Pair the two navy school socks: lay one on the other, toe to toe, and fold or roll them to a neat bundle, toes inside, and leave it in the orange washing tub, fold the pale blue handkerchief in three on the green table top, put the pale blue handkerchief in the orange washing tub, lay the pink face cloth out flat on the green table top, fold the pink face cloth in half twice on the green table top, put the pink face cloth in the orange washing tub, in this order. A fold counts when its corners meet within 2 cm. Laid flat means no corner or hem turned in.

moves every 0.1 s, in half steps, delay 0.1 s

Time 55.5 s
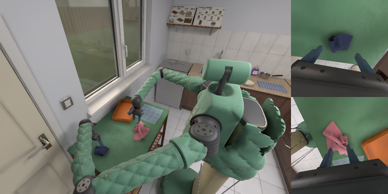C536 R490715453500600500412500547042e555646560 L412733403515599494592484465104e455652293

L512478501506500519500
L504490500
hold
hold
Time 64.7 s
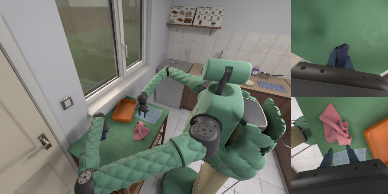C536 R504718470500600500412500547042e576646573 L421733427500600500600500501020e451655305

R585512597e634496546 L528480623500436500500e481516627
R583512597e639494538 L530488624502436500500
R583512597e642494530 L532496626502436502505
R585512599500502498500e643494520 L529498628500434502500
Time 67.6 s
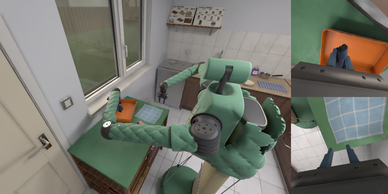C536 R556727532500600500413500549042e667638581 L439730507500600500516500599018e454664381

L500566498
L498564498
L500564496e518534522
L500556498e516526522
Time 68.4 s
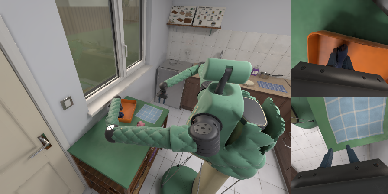C536 R556727532500600500413500549042e667639581 L438753507500600500516500599018e458675383

hold
L502496496
hold
L500496498500500500540
L500496498500500500540
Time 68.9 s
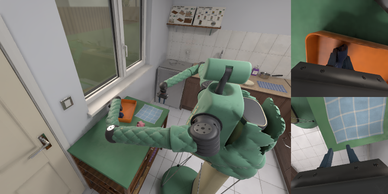C536 R556727532500600500413500549042e667639581 L438754507500600500516500599018e458676383

L502496498502500500533
hold
L500498496500500500500
L500498496500500500497
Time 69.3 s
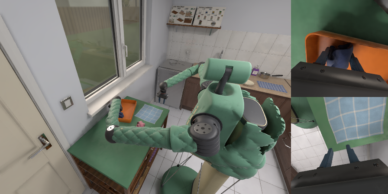C536 R556727532500600500413500549042e667639581 L438754507500600500516500599060e458676383

L500496498500500500490
L502496498500500500490
L502496498500500500509
hold
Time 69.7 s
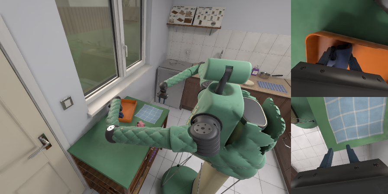C536 R556727532500600500413500549042e667639581 L438754507500600500516500599050e458676383

L500480498
L500448498
L500414498e491462507
L502388496e487450507
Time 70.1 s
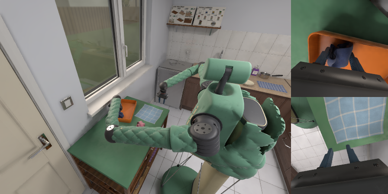C536 R556727532500600500413500549042e667639581 L438752507500600500516500599059e457674382

R500498496 L527396493500514500500e488456503
R499502494 L568434487500536500500e492476497
R497504492500498500500 L606476484500556500500e498498498
R497504490 L622494482500566500500e500502500
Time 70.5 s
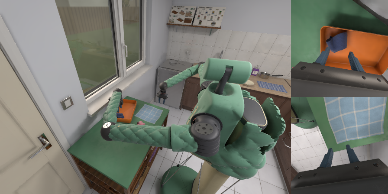C536 R556727532500600500413500549042e667639582 L445731506500600500528500596059e453665379

R497506490500498500500 L631502481498570500500
R497504490500498500500 L633502481498572498500
R497504492500496500500 L633502481498572498500e507508515
R497504490 L637504479500574498500e508504523
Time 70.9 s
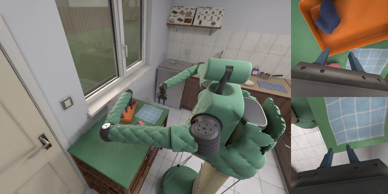C536 R555729530500600499412500548042e665639582 L471731503499600500570500572059e453665377

R497506490 L633502481500570500500e509502529
R497506490500498500500 L635502479500572500500e513504535
R497506490 L633502481498572498500e514504542
R499504490500498500500 L633502481498570498500e517504548
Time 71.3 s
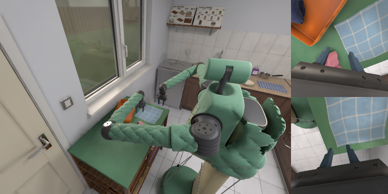C536 R554731529500600499411500546042e662640582 L499731499499600501597501526059e454664381

R499504492500498500500 L620500482500564500500e517502548
R497504492 L610500483500560500500
R499504492502498500500 L594500485500552498500
R499502492 L580500486500542498500
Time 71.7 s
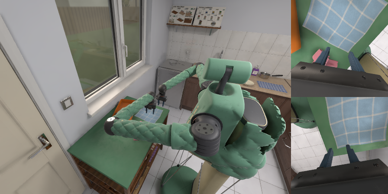C536 R554732527500600499411501545042e661641583 L525732495499600500597501478059e457664390

R499500494500498500500 L555498489500528500500
L525496494500512500500
hold
L500498498
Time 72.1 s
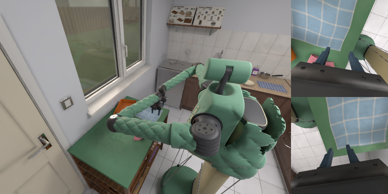C536 R553733526500600499410500544042e659641583 L537733494500600500590501457059e459664395

L500498498500500500500
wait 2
R502498498
hold
R502496498
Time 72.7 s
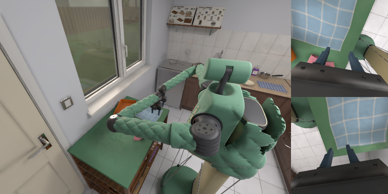C536 R553733527500600499410500544042e660641583 L537733494500600500590500457059e459664395

hold
hold
R506526497502502502500 L502524496500502500483
R510554497502504502500 L502554496500504502500
R514574499502506502500 L502574496502506504500e513534507
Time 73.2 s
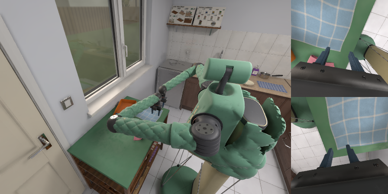C536 R554737527499600500411499545042e660642583 L537736494500600500590500456059e459665395

R512572501502506504500 L500574498504508502500e512532503
R510570499502506504500 L500570496502506502500
R508560497e480516502 L500560496
R504542496 L502542496502502502500
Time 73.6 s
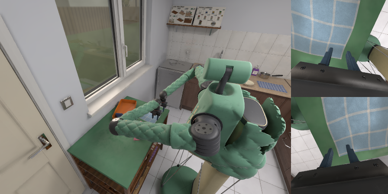C536 R556753527497600501413497548042e658646583 L537752494498600501588502452042e462672395

R502530496 L502530496
R502516498 L502516498
hold
L500502498
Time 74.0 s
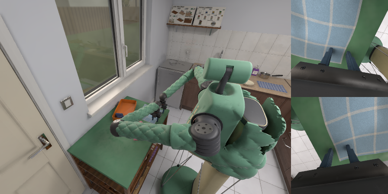C536 R557758527498600501413497548041e656648583 L537757493497600502587503451042e463676395

hold
R500504498500500500491 L500502498500500500491
R498504500 L498502500
R496504502 L494502501
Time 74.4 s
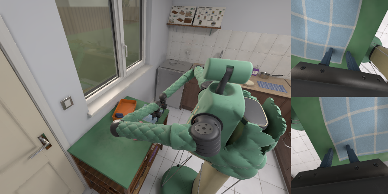C536 R557758527498600501413498548042e656648583 L537758493498600501587502451034e463676395

R494504503 L492502503502498502491
R492504503502500502491 L490502503
R492504503 L492502501500500500491
R494504503500500500491 L490502503
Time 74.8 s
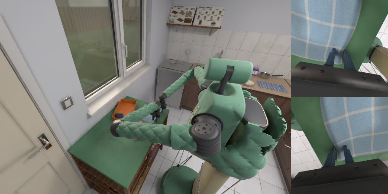C536 R555758528497600501413497548025e655648583 L535758494497600502588503452017e463676395

R491504505 L494502501500500500493
R494504503500500500493 L492502503
R492504503 L494502501500500500497
R494504501500500500497 L492502501
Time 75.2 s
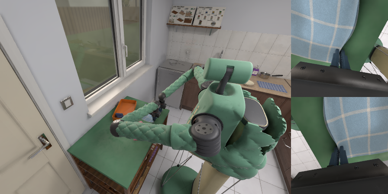C536 R554758528498600501412497548005e654648583 L534757495498600501587503452002e463675395

R492504503 L492502501
R492504503 L492502501
R492504503 L494502501500500502497
R494504501502500502497
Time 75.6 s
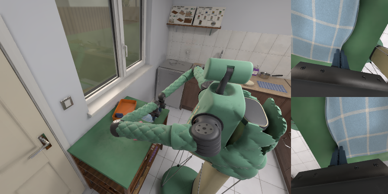C536 R553758529498600501413498548002e654648583 L533757496498600501587503451002e463675395

hold
hold
hold
R519492488498502498505 L517490490500500498505
R534478477497502494500 L532476485499500494500
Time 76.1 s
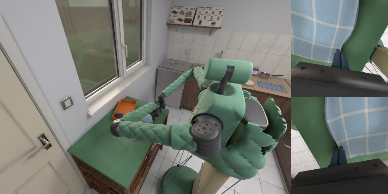C536 R553758529498600501412497548002e653648583 L533757496497600501587503451002e463675395

R511458491497500492500 L510456497497500492500
R471444513495498491500 L473444513495500491500
R447450529491500485500e449488509 L445450525491498485500
R436464534490500481500e429490511 L439466530490498479500
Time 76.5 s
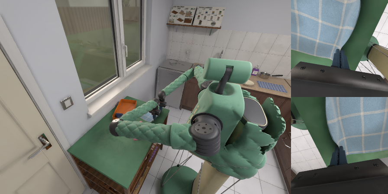C536 R554751529503600498413503548002e654646584 L533750496502600499587498451002e462673394

R434488534486500475500 L437488532486500475500
R434508534483500470500 L437508532485500470500e513520513
R445524531483500470500 L445526529483500470500
R453530525485500472500 L455532524485500472500
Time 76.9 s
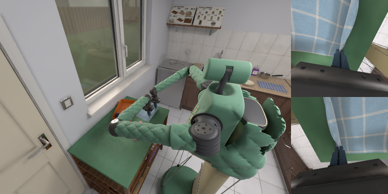C536 R540748536520597488415524547002e638646585 L520747503521597489585477453002e461673394

R468530517488500477500 L470532515488500477500
R479526510492500483500 L479524510494500483500
R490514503497500492500 L490514501497500492500
hold
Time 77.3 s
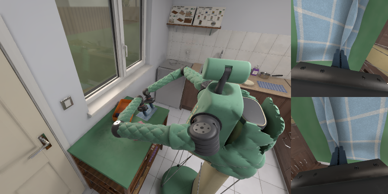C536 R532755541537590478421543544002e623651584 L512754508537591480579458456002e465680397

hold
hold
hold
hold
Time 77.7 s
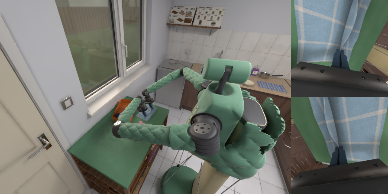C536 R532755541538590478421543544002e621651584 L512755507538590480579457456002e466681397

R500498500 L500498500
R500498500 L500498500
L502498500
hold
